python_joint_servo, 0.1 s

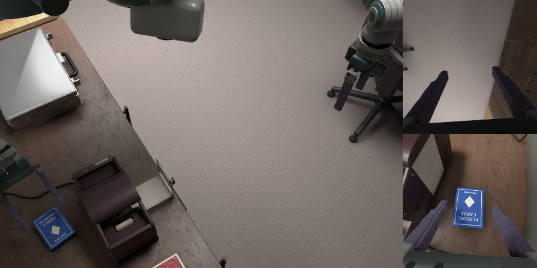R joints -48 53 3 79 -22 17 -112, 202 -429 914, 67 10 -73, 14 -99 0, 80. L joints 58 50 -58 79 69 -90 -145, 393 298 1066, 3 -2 -100, 21 -98 3, 80. Torso joints 754. Camera 692 -319 1797, -45 30 -84, 55 84 1
right.servo_j([-0.843, 0.924, 0.058, 1.384, -0.376, 0.292, -1.958])
right.gripper.move(0.080)
left.servo_j([1.009, 0.868, -1.012, 1.381, 1.211, -1.569, -2.524])
left.gripper.move(0.080)
torso.move(0.754)

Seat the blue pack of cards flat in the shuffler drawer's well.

right.servo_j([-0.732, 0.903, -0.019, 1.301, -0.396, 0.309, -1.961])
right.gripper.move(0.075)
left.servo_j([1.009, 0.868, -1.012, 1.380, 1.211, -1.568, -2.524])
